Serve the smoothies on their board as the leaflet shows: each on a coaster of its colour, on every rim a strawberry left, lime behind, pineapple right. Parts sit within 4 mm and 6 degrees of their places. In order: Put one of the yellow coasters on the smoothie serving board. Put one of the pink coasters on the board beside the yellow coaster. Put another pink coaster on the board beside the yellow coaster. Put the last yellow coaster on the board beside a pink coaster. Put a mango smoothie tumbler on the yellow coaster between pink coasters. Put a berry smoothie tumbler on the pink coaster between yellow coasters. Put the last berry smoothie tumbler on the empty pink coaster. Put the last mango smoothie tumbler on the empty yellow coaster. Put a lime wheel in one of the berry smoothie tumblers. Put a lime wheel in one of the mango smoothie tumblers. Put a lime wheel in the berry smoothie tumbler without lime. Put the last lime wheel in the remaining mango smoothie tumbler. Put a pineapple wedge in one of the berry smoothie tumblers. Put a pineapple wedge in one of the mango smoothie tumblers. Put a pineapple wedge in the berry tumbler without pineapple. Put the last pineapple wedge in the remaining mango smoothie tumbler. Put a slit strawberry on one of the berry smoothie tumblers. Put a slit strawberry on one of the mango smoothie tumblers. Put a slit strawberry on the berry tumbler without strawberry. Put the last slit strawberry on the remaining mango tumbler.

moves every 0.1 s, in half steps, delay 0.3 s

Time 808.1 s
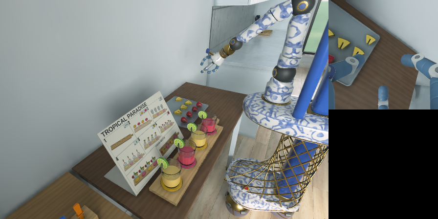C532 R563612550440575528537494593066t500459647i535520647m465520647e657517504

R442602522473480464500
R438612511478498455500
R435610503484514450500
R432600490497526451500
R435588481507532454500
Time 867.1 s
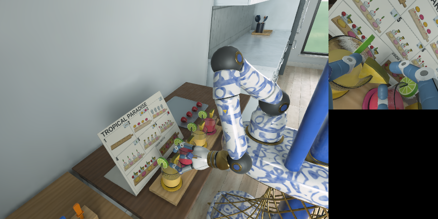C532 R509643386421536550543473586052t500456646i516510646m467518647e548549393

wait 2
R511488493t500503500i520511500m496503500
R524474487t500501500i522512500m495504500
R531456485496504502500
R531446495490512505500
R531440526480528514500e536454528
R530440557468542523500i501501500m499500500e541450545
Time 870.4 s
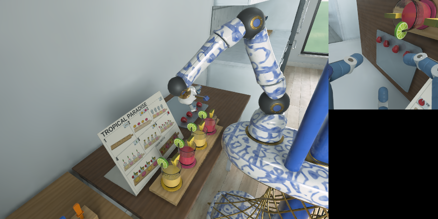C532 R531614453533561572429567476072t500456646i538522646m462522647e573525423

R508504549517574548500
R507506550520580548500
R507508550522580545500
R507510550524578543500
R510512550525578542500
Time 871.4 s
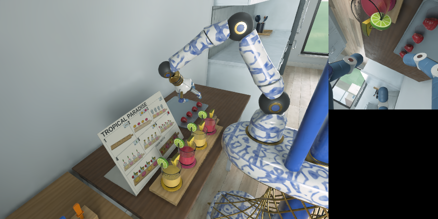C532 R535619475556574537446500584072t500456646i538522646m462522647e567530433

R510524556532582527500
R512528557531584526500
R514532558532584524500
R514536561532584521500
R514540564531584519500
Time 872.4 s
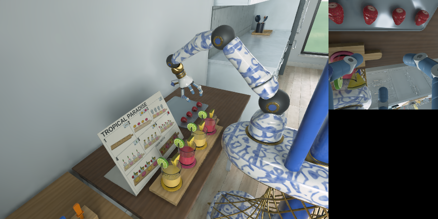C532 R541637505547588498582457538072t500456646i538522646m462522647e559544453

R511568552520558507500
R508552531513540506500
R504528511507520504500
R500510503
hold
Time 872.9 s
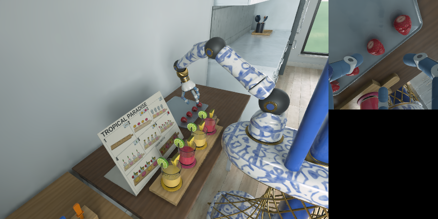C532 R545654520537592489589462476072t500456646i538522646m462522647e557557466

hold
Rt500503500i498499500m502499500
Rt500508500i493496500m507496500
Rt500512500i490494500m510494500
Rt500502500i497498500m503498500
Rt500509498i488493497m512493497
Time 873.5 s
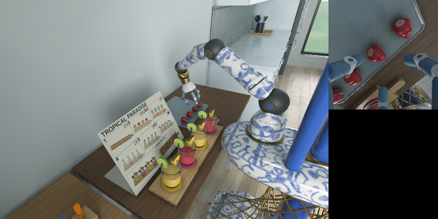C532 R545656521536593489589463473070t500457646i537522646m463521647e557558466

Rt500503500i497498500m503498500
Rt500506499i494496498m507496498
Rt500512497i486492495m515492495
Rt500501500i499499500m501499500
Rt500497501i504503502m496503502
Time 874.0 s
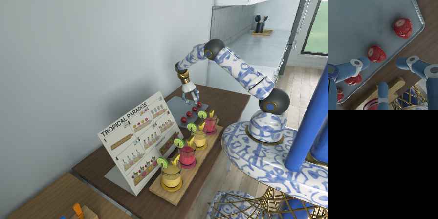C532 R545656521536593489589463473045t500469646i526515645m474515646e557557466

hold
Rt500497501i505503502
R500502500500502500500
R497518503500510500500
R492536506500518500500m499500500
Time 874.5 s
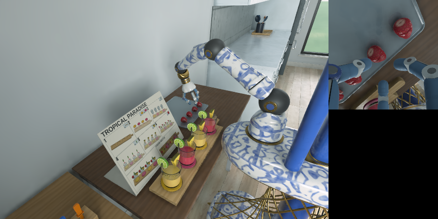C532 R545656521536593489589463473044t500469646i526515646m475515646e557557466

R495546506500518500500
R502544501500512500500
R507532498502506501500
R505522497
hold
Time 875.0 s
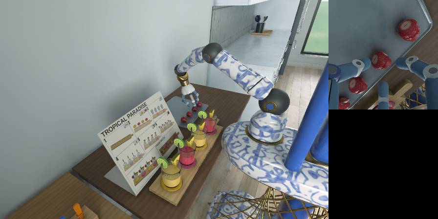C532 R544663521535593485585462464046t500469646i527516647m473515646e555564470

hold
hold
hold
Rt500504500i496497500m504498500
hold
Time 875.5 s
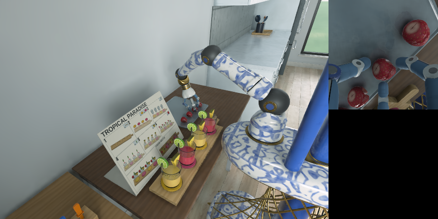C532 R544667521534593485585463462046t500469646i527516647m473515646e555565470

Rt500504500i496497500m504498500
Rt500504500i495498500m504498500
Rt500504500i495498500m504498500
Rt500504500i495498500m504498500
Rt500504500i496497500m504498500
Rt500504500i498499500m504497500
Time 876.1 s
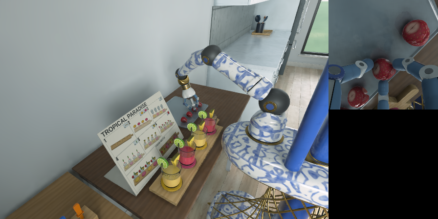C532 R544667521534593485585463462033t500475646i521512647m479513646e555565470

Rt500501500i498498499m502499499
Rt500503498i493496496m506497497
hold
Ri495497498m504497498
Rt500503499i496498499
hold
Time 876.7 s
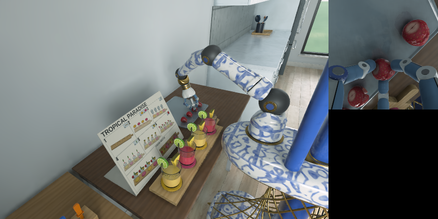C532 R544667521534593485585463462028t500478646i518510646m481511646e555565470

Ri495498498
hold
hold
R500488500
R500476500
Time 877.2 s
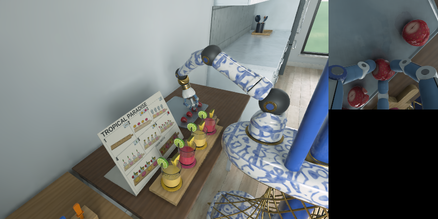C532 R544667521534593485585463462028t500478646i518510646m481511646e555565470

R501458498497492500500
R501444493493480499500
R501426480485458496500
R501416467480436493500
R501418459475424492500t500504499i495497498m506499498
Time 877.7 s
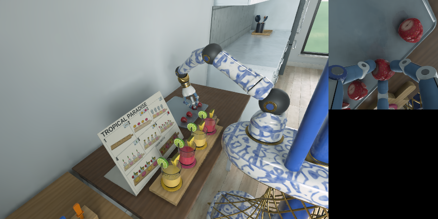C532 R545661521534593486586463466028t500478646i518510646m481510646e556560468

R502428454471418491500m506498498
R502440457468416489500t500505498i494496497m507498497
R501448459466416487500
R501456462466416487500e516468474
R501460462465418486500m506497498
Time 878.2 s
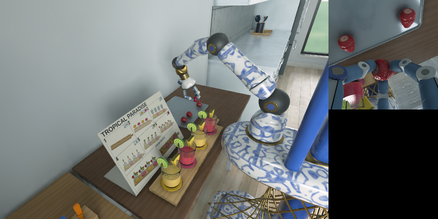C532 R545641512546588493586457530027t500478646i518510646m481511646e559547458

R503464463464420483500m505497498
R500468463463420482500
R501472462461420481500
R503476463461422478500
R502478460462422476500
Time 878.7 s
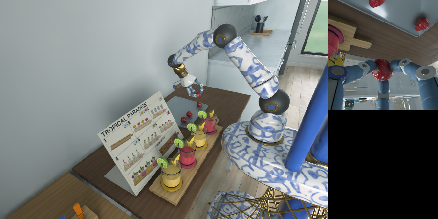C532 R546630502558581507533469589027t500478646i518510646m481511646e563539450

R502482457461424475500
R503484456462424473500i493498498
R502486457462426471500
R503490456462426468500
R504494451462426465500
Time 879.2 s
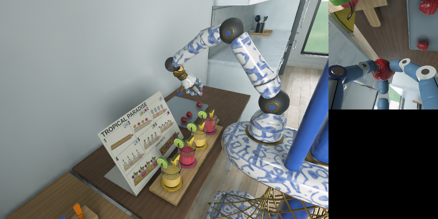C532 R547624492563574524462503592027t500478646i518510646m481511646e567533443

R506498450463428463500
R505502447464428462500
R505504444464428459500
R505508439465430458500e506492484
R505514431466432456500
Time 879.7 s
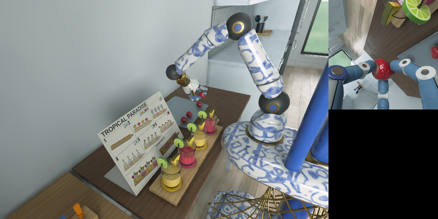C532 R548622480562566543422546542027t500479646i518511647m481511646e570529436

R508520428468434454500
R512530424471436454500
R514538428475442458500
R517540455480456468500
R517536483487472478500
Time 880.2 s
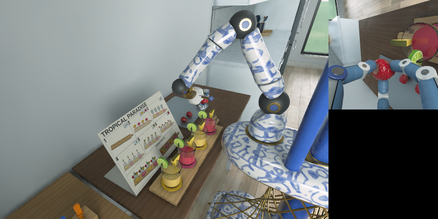C532 R550626464553559562442578476027t500479646i518511647m481511646e569528431

R511522499493488489500i494496497m506497498
Rt500502499i496497498m504499499
hold
hold
R495510490
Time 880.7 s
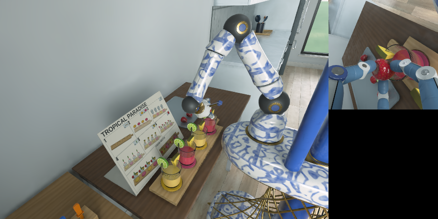C532 R553634456546555569471583453027t500479646i518510646m481511646e565531430

R491522482m505498498
R491526482i495498498
R495524488499500502500t500503499
R500520494
R498518499
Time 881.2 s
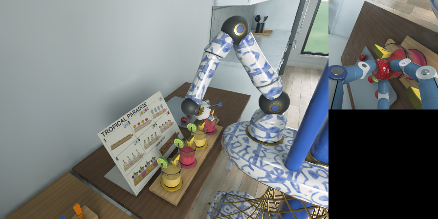C532 R552637454546556569470583453027t500478646i518510646m481511646e561533429

R498518499i494498498
R498520499
R500518497m505497498
R501514498
R500508500
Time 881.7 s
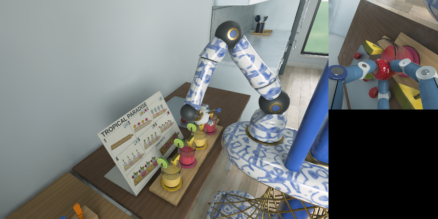C532 R551642453546556569470583453027t500478646i518510647m481511646e557537430

Rt500502499i496498498m505499498
hold
hold
Rt500501500i498499499m502499499
Rt500500501i499500500m500499500
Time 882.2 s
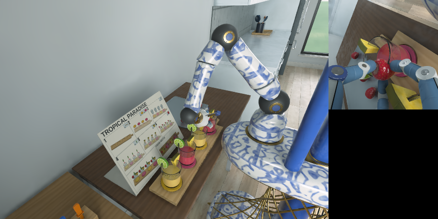C532 R551645452546556569470583453027t500478646i518510647m481511646e555538430

R498500499t500499500i500501500m499500500
Rt500498500i501501500m498501500
Rt500498500i502501500m498501500
Rt500497500i503501500m497502500
Rt500495500i507504500m495503500
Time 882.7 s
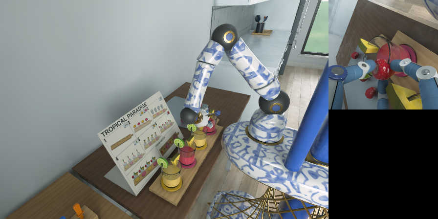C532 R551645452546556569470583453029t500477646i519511647m480511646e555538430

Rt500495500
hold
Ri502501500
hold
hold
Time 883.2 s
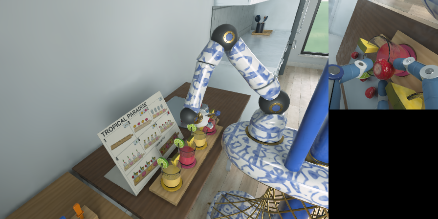C532 R551645452546556569470583453042t500471646i525515647m475514646e555538430

R500478497t500498500i501500500m499501500
R500458497
R499444502503506505500
R497440513507516511500
R498442543512536523500
R502448575519554534500
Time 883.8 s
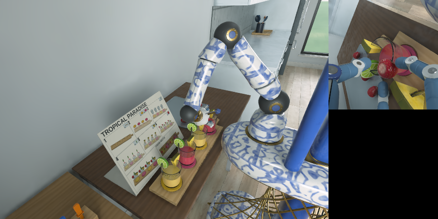C532 R551639452546556569469583453046t500469646i527515647m473515646e561534429

R504462592525566542500
R504474592529574543500
R503484583532576543500
R505488575535576540500
R504492566537576537500
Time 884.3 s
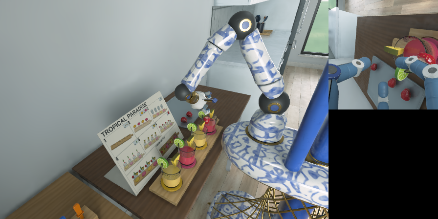C532 R551627467556562555433573486046t500469646i527515647m473515646e571528434

R502494562537578534500
R502496559538578532500
R504498558538578529500e494514535
R505500554539578525500e493518536
R505502554540580524500
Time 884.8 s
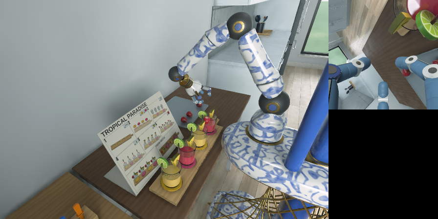C532 R552624485565569531429541558046t500469646i527515647m473515646e570531441

R504506551542580522500
R504508551541580519500
R503508549541582516500
R504510551540582515500
R506514549539582512500
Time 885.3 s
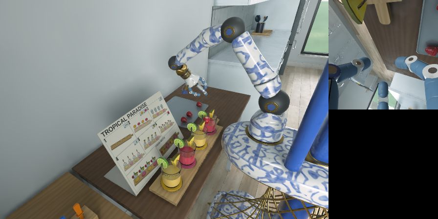C532 R553625498564576509485500599046t500469646i527515647m473515646e567536450

R506518549539582509500
R504522551539584507500
R504526551537584505500
R506532552537584505500
R506536555536586504500
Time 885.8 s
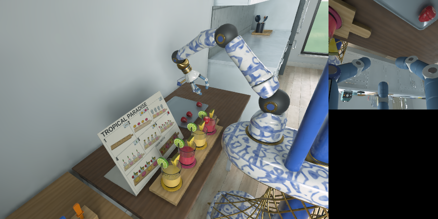C532 R553629510556583492557469576046t500469646i527515647m473515646e564544459

R507544560534586503500
R507554563536584501500e503550549
R507568563531582500500
R507576560528576500500
R504570545521558500500
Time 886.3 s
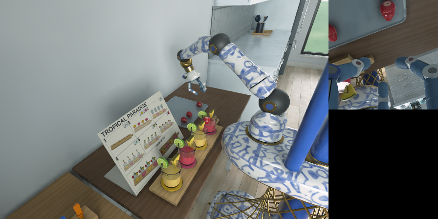C532 R554639525542589480591458502046t500469646i527515647m473515646e562557471

R502552525516538500500
R502528510507518501500
R502510504504506501500
hold
hold
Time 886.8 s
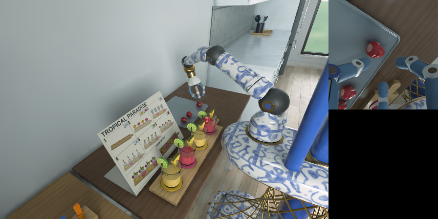C532 R555655536532592478576462448046t500469646i527515647m473515646e563569479

R495518503500504500500
R492538506499508502500
R495546506499508502500
R502542501
R505532497500502500500
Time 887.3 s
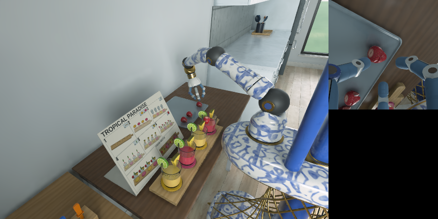C532 R554658537531593478575462446046t500469646i527515647m473515646e562572481

R504522495
hold
hold
hold
R501500498
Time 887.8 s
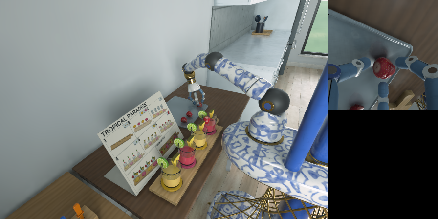C532 R555667537530593476573462443046t500469646i527515647m473515646e562577482

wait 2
Rt500502500i497499499m502499500
Rt500504500i495497499m504498500
Ri495498500
Rt500504500i496498500m504498500
Rt500504500i496498500m504498500
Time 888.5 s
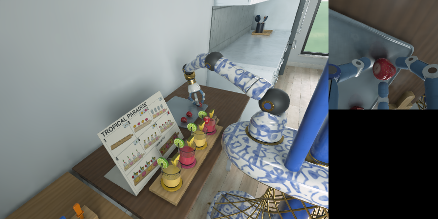C532 R555667537530593477573462444044t500470646i526515646m474515646e562576482

Rt500504500i496498500m504498500
Rt500504500i496498500m504498500
Rt500504500i496498500m504497500
Rt500504500i501500500m500499500
Rt500499500i499499499m501499499
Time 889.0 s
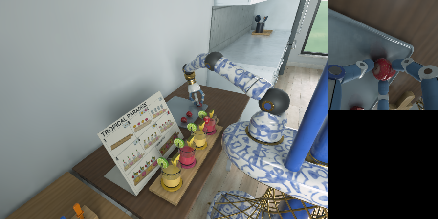C532 R555667537530593477573462444031t500476646i520512646m479512647e562576482

Rt500502499i495497498m505497498
Rt500504498i491495497m509495497
Rt500505498i492496497m508496497
hold
hold
